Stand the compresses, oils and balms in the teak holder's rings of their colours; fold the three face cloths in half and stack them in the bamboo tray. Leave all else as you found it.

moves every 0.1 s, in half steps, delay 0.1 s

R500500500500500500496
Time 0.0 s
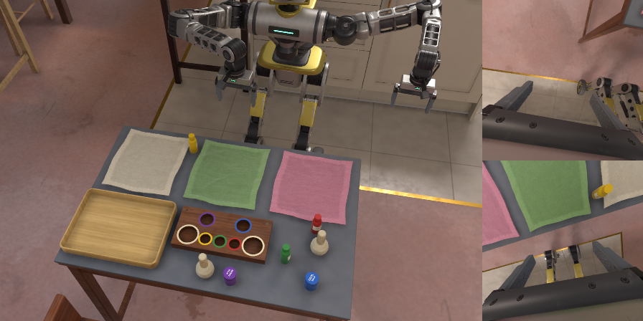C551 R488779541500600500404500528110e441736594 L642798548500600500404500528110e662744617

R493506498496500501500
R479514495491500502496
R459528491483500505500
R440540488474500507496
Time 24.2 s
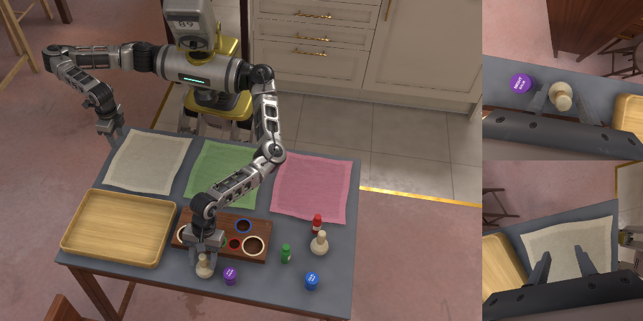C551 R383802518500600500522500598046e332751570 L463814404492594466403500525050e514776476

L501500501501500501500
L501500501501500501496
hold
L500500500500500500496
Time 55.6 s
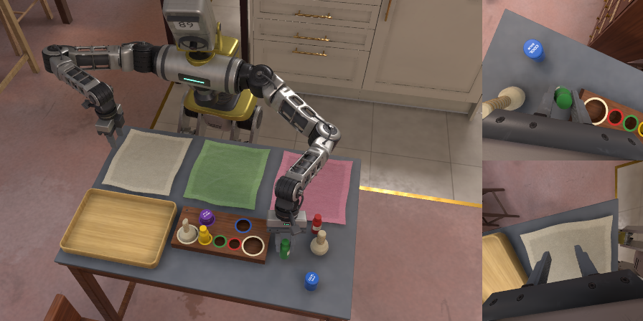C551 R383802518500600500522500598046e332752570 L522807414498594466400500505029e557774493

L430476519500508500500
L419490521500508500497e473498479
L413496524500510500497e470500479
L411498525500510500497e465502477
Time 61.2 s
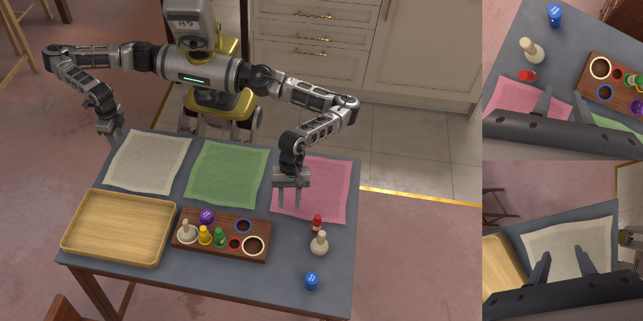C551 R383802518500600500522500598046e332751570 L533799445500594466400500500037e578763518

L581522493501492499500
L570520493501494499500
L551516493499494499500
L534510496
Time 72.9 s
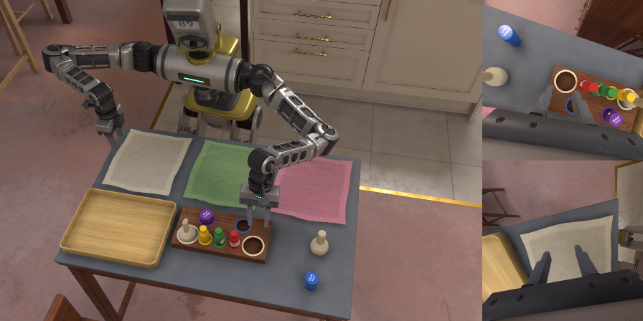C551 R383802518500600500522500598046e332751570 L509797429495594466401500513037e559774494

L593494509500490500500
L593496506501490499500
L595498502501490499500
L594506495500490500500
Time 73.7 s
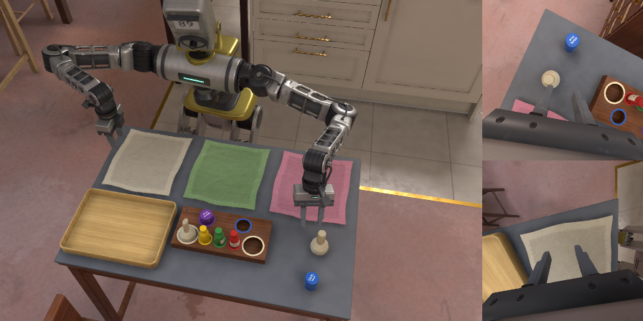C551 R383802518500600500522500598046e332751570 L547799427500594466400499499037e573768510

L533508491499496499500
L516504496
L504502499
hold
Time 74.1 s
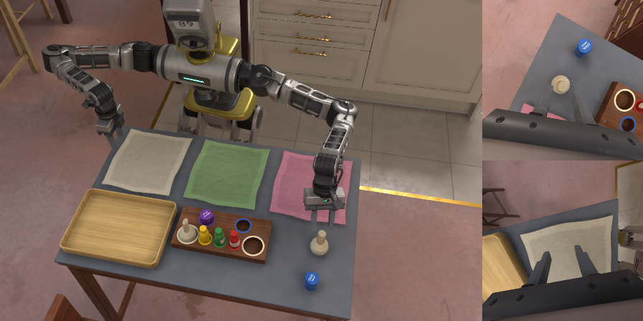C551 R383802518500600500522500598046e332751570 L552800426501594466400500497037e573768511

L500500500
L500500500500500500507
L500504500
L500508497
L500512497
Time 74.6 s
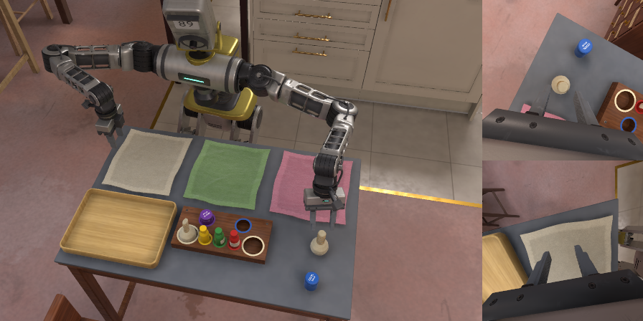C551 R383802518500600500522500598046e332751570 L552801426501594465400500497044e573768511

L500512497
L500512497
L500510497
L499512496
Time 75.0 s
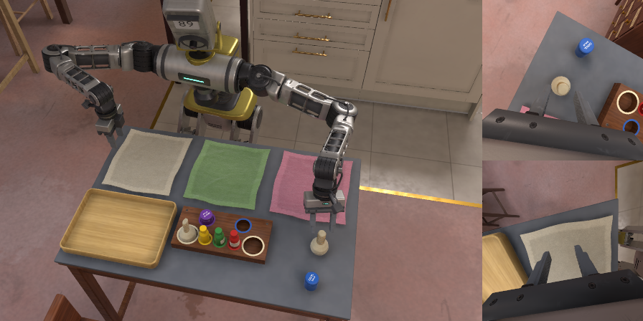C551 R383802518500600500522500598046e332751570 L552803425501594466400500497044e573769511

L500512497
L500510497
L500510497
L499510496
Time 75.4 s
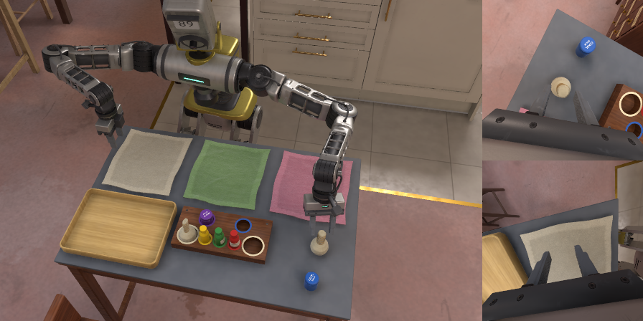C551 R383802518500600500522500598046e332751570 L552806425501594466400500497044e573769511

L502512496
L500512497
L500510497
L500510497
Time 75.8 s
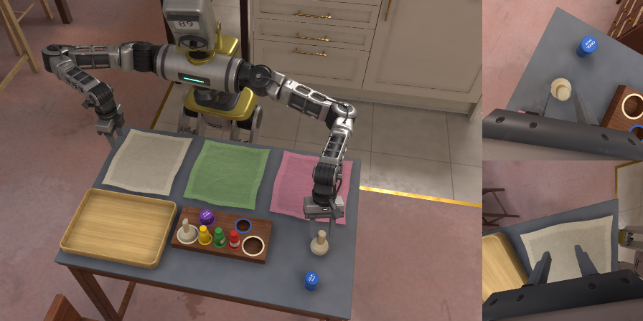C551 R383802518500600500522500598046e332751570 L552808424501594466400500497044e573770510

L500510497
L500512497
L500512497
L500510497501502501500
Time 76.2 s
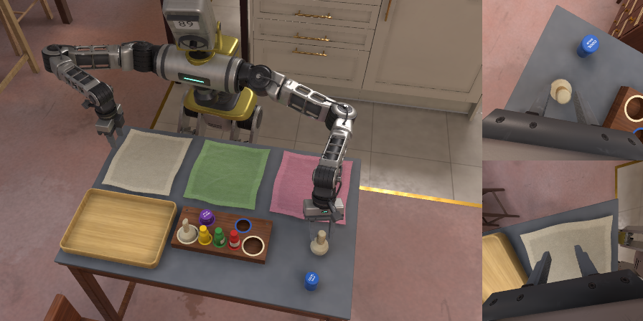C551 R383802518500600500522500598046e332751570 L552811423501594466400500497044e573770510

L500510497e499496496
L502510496500500500500
L502510496
L500512497
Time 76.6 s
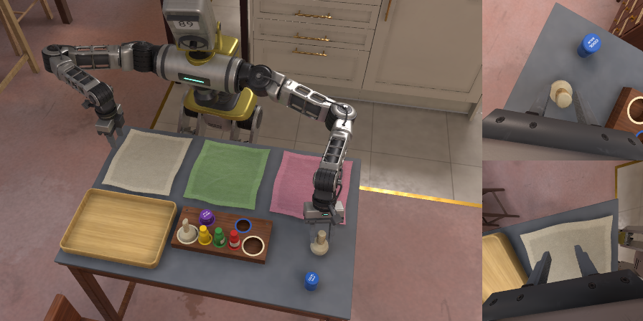C551 R383802518500600500522500598046e332751570 L552813422501594466400500497044e572770510

L499508499
hold
L500500500
hold
L500500500500500500497
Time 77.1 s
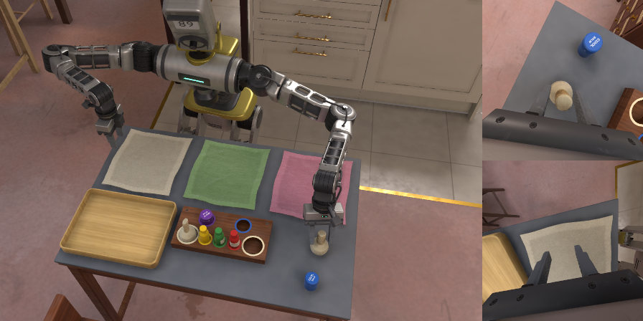C551 R383802518500600500522500598046e332751570 L552814422501594466400500497044e572770509

L500500500500500500496
hold
L500500500500500500497
hold
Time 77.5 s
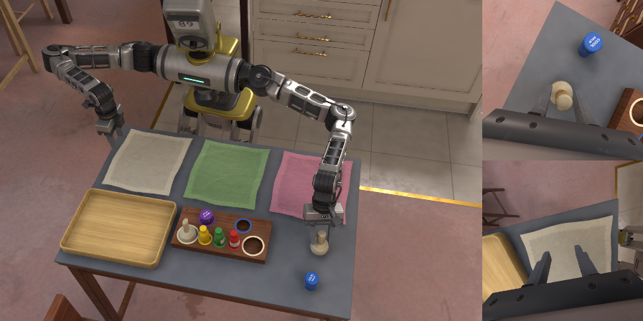C551 R383802518500600500522500598046e332751570 L552814422501594466400500497037e572770509

L500500500500500500497
hold
L500500500500500500497
hold
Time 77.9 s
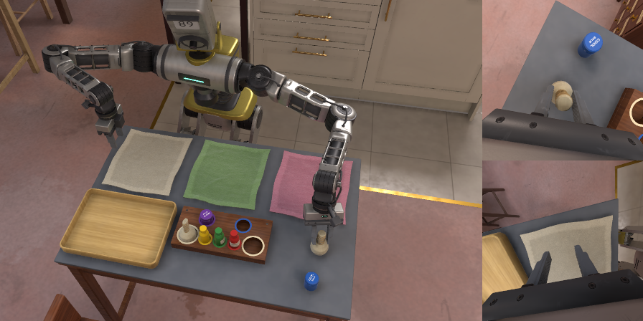C551 R383802518500600500522500598046e332751570 L552814422501594466400500497031e572770509

L500500500500500500497
hold
L500500500500500500497
hold
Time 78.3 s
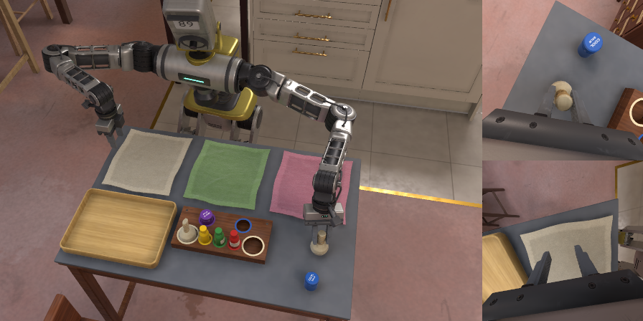C551 R383802518500600500522500598046e332751570 L552814422501594466400500497025e572770509

L500500500500500500497
hold
L500500500500500500497
hold
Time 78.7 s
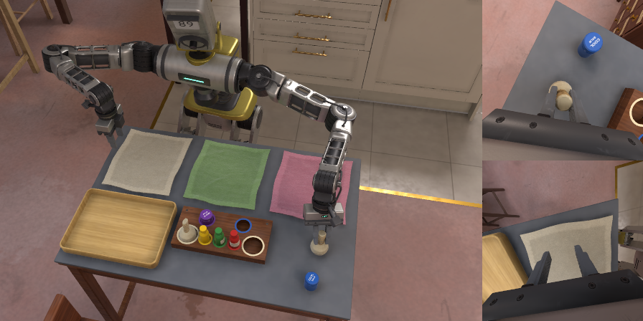C551 R383802518500600500522500598046e332751570 L552814422501594466400500497019e572770509

L500500500500500500497
hold
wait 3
L500496500
L497494500
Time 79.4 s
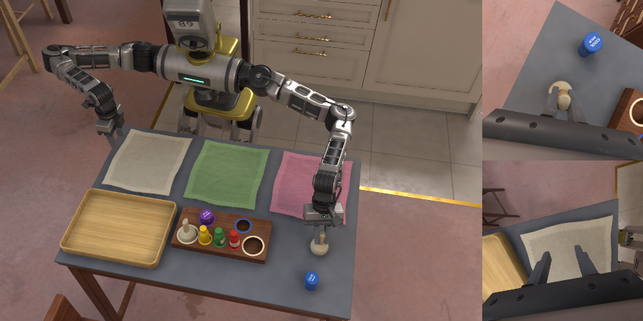C551 R383802518500600500522500598046e332751570 L552814422501594466400500497016e572770509

L494488500
L494484500
L494482500
L494484500
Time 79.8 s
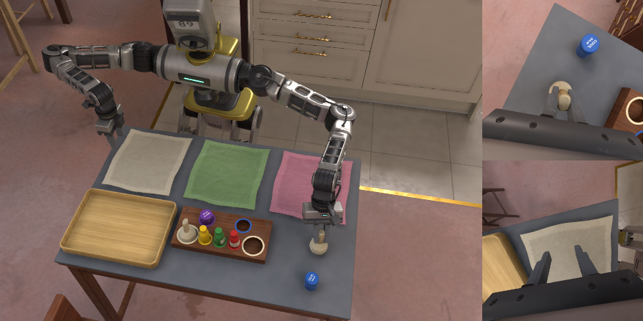C551 R383802518500600500522500598046e332751570 L551811422501594466400500497016e572770509

L493484501
L493484501
L496486501
L497490500
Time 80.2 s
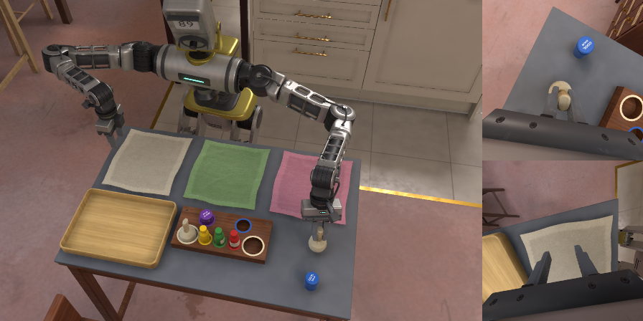C551 R383802518500600500522500598046e332751570 L550808422501594466400500497016e572770508

hold
hold
hold
hold
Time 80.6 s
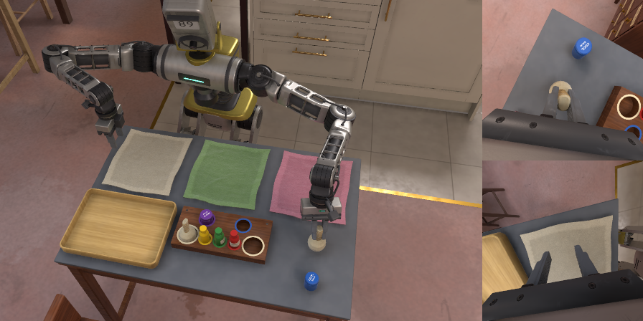C551 R383802518500600500522500598046e332751570 L549807422501594466400500497016e571770508

hold
hold
hold
L493496498
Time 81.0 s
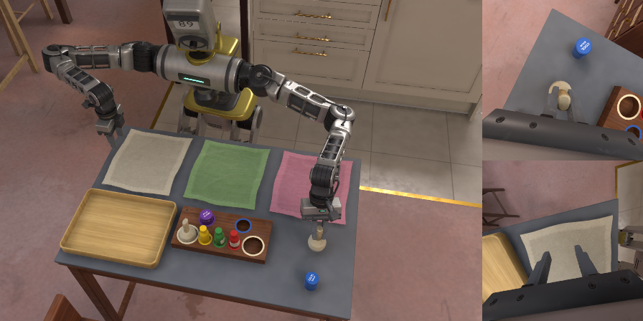C551 R383802518500600500522500598046e332751570 L549807422501594466400500497016e571770508

L483494499501502499500
L472490499500504497500
L462486497499506499500
L449484498500508500500
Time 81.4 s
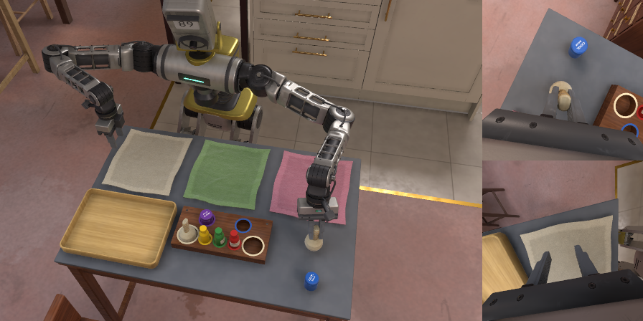C551 R383802518500600500522500598046e332751570 L545805422501594466400501499016e570771506

L441484498500508500500
L434488499500510500500
L431494499500512500500
L428498499500512500500
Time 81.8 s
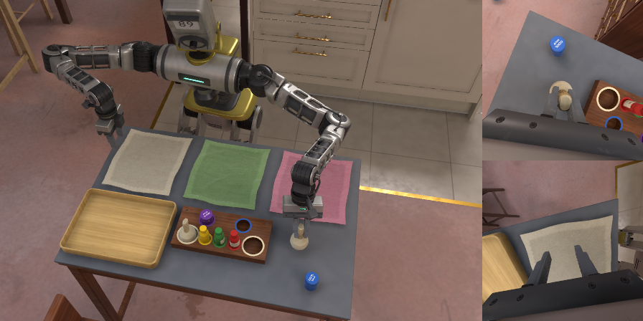C551 R383802518500600500522500598046e332751570 L532803422499594466400501506016e565773500

L428500499500510500500
L428500499500510500500
L429500500500512500500
L432502500500512500500e473500476
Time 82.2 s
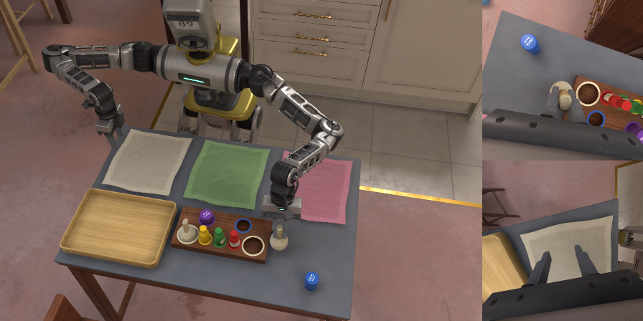C551 R383802518500600500522500598046e332751570 L516803421496594466401501515016e558775494

L435504500500510500500e471502478
L446506501
L457510504501504501500
L470510503
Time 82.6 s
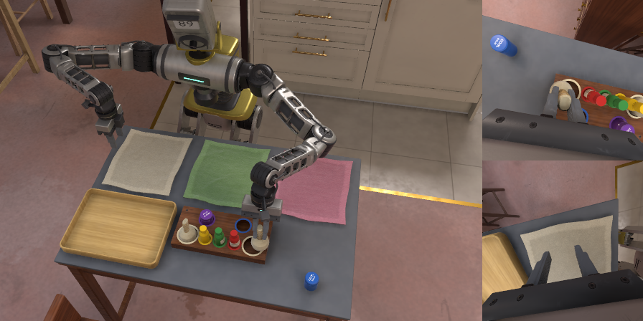C551 R383802518500600500522500598046e332751570 L503804421494594467402501521016e552776490

L480508502
hold
L499500501
hold
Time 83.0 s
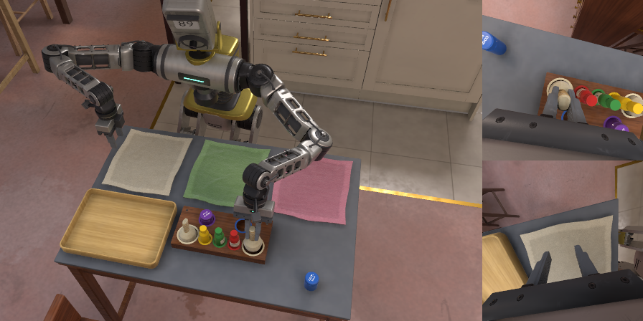C551 R383802518500600500522500598046e332751570 L500805422493594467402500521016e551777489

hold
hold
L500500500
L500504500
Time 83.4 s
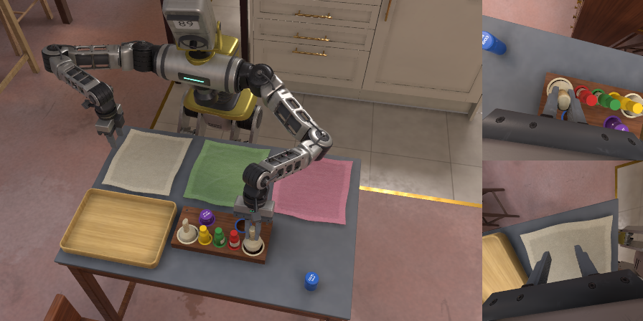C551 R383802518500600500522500598046e332751570 L500805422493594467402500521016e551777489

L500510500
L500512500
L500510500499500501500
L500510500
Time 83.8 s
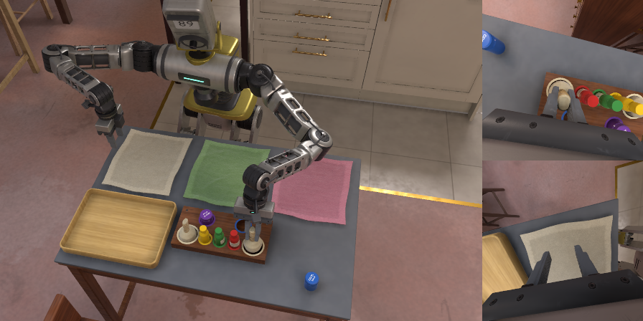C551 R383802518500600500522500598046e332751570 L500807422493594467402500521016e552778489

L500512500
L500512500
L500510500
L500510500
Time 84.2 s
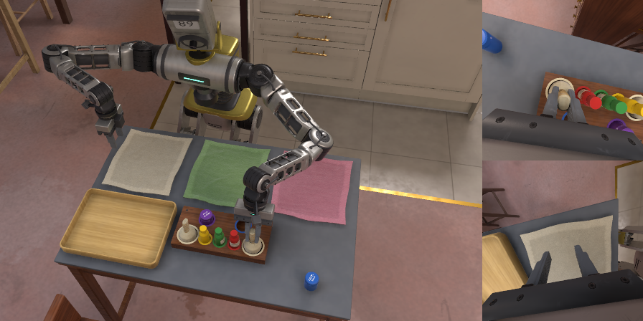C551 R383802518500600500522500598046e332751570 L500810422493594467402500521016e552779490

L500510500
hold
L501502501
hold
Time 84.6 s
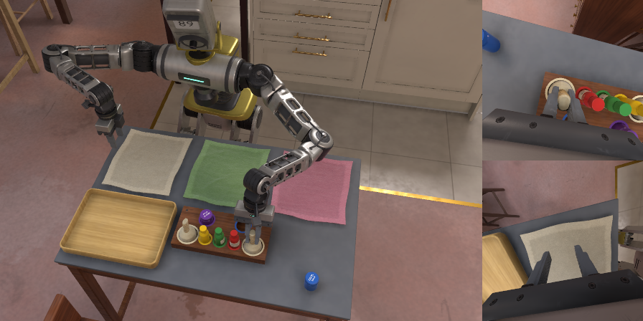C551 R383802518500600500522500598046e332751570 L500811422493594467402500521016e552779490

hold
L499500499499500501527
hold
L500500500
